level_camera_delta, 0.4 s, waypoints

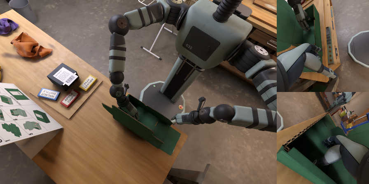R 43 791 248, -3 100 -7, 81 -1 -58, 75, tips 12 -5 105, 18 83 105, 3 83 105, -11 83 102. L 321 728 211, 34 93 14, 94 -34 -1, 61, tips 13 10 103, 13 -89 104, 5 -37 62, -8 -33 56. Base. Camera 805, 10 89 44, 99 -11 0

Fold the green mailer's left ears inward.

R498510502501500500485t498507501i500500500m500499501r500500500 L439509463500500500501t500500500i500499500m500500500r500500500 B500500500
